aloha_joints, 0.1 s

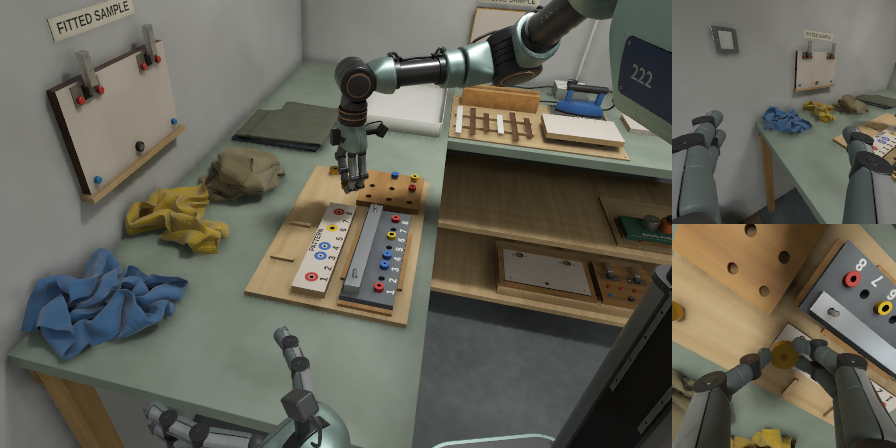R joints -8 49 97 48 -86 -103, 387 -477 98, 0 -1 -100, -30 95 -1, 22, tips 0 -22 145, 12 17 146, -12 19 147. L joints 5 7 86 91 -51 2, 593 102 229, 63 -77 -7, -77 -63 -5, 126, tips 0 75 145, 12 -74 147, -12 -74 147. Torso joints 855. Base. Camera 525 388 635, -10 -79 -60, -99 11 3
[0.085, 0.124, 1.506, 1.588, -0.894, 0.028, 1.00, 0.000, 0.075, 0.145, 0.012, -0.074, 0.147, -0.012, -0.074, 0.147, -0.139, 0.856, 1.687, 0.840, -1.505, -1.791, 0.18, 0.000, -0.022, 0.145, 0.012, 0.017, 0.146, -0.012, 0.019, 0.147, 0.855, 0.000, 0.000, 0.000]

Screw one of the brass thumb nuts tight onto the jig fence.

[0.085, 0.124, 1.506, 1.588, -0.894, 0.029, 1.00, 0.000, 0.075, 0.145, 0.012, -0.074, 0.147, -0.012, -0.074, 0.147, -0.107, 0.716, 1.776, 0.706, -1.616, -1.909, 0.06, 0.000, -0.009, 0.141, 0.012, 0.008, 0.143, -0.012, 0.010, 0.143, 0.855, 0.000, 0.000, 0.000]
